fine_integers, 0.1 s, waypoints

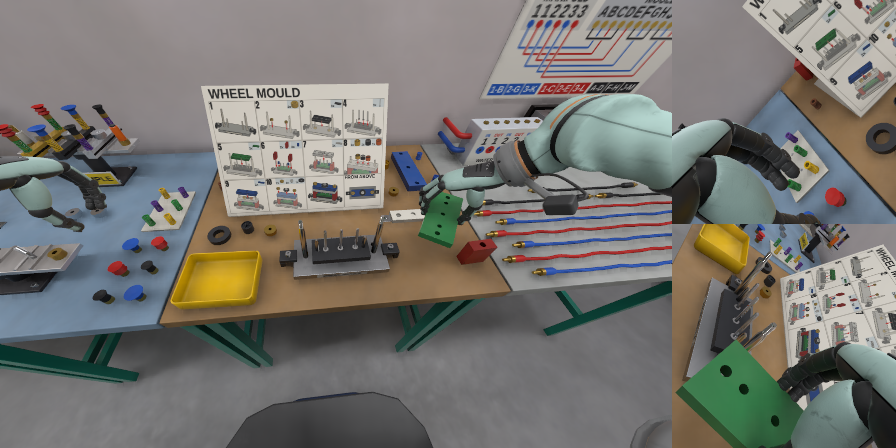R 438 -241 1001, 0 -1 -100, 55 84 -1, 49, tips 13 9 105, 20 71 105, 6 71 105. L 436 331 1054, 0 0 -100, -100 0 0, 30, tips 13 -18 105, 20 -60 105, 6 -61 106. Base. Head -6 39. Camera 179 -9 1302, 64 -8 -77, -10 -99 2
43787,-24072,100079,8976,30073,-148,4936,1301,925,10463,1978,7119,10542,573,7123,10502,43589,33071,105380,-22205,22215,28,2960,1261,-1823,10461,2035,-6023,10505,589,-6063,10553,0,0,0,-1010,6760

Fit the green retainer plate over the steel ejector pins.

44133,-20980,102651,11313,29307,-20,3471,1670,5120,8990,1789,4829,10144,504,4896,9900,43596,33075,105378,-22207,22223,10,2977,1283,-1787,10462,2030,-5944,10509,586,-6032,10552,-33,83,4,-986,6764
